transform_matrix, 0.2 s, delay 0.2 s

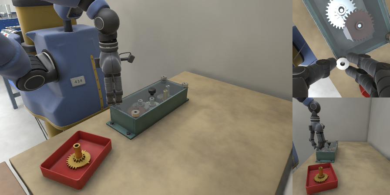R 476 -99 926, 0 -1 -100, 86 -51 0, 18, tips 0 -20 177, 15 20 178, -15 20 178. Base. Camera 1000 -501 1283, -58 65 -48, 74 67 0
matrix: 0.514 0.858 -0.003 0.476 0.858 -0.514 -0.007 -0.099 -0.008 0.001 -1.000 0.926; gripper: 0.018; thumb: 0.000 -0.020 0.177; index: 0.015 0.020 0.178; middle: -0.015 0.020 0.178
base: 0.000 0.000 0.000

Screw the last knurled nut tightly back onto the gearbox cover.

matrix: 0.971 0.240 0.000 0.479 0.240 -0.971 -0.010 -0.098 -0.002 0.010 -1.000 0.925; gripper: 0.002; thumb: 0.000 -0.007 0.172; index: 0.015 0.013 0.176; middle: -0.015 0.012 0.175
